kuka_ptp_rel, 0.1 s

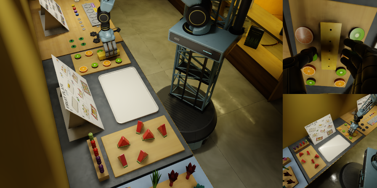R joints 69 42 10 118 -18 22 -108, 332 -494 69, 0 0 -100, 45 89 0, 70, tips 0 -49 176, 30 44 178, 0 44 178, -30 44 178. Torso joints 576. Base. Camera 1249 510 1129, -52 -41 -75, -61 79 0

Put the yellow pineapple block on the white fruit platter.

PTP_REL {A1 -0.29, A2 0.79, A3 -0.28, A4 -0.27, A5 -0.18, A6 -0.49, A7 0.23}
GRIP(61.8)
SET_thumb({thumb_x 0.0, thumb_y 1.7, thumb_z 0.0})
SET_index({index_x 0.0, index_y -2.4, index_z 0.0})
SET_middle({middle_x 0.0, middle_y -2.4, middle_z 0.0})
SET_ring({ring_x 0.0, ring_y -2.4, ring_z 0.0})
